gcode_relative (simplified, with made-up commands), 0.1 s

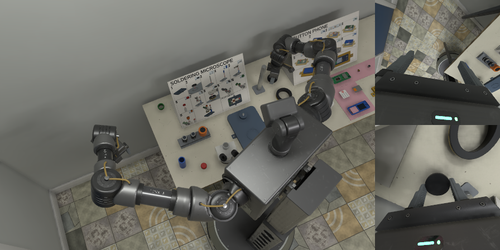R 424 -580 37, 0 0 -100, -50 87 -1, 57. L 565 386 280, 0 0 -100, 0 -100 0, 110. Base. Camera -78 464 1704, 34 -27 -90, -70 -71 -6

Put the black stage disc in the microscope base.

T1 G91 G1 X-14.1 Y13.4 Z9.0 A0.2 B0.0 C0.2 S45.0
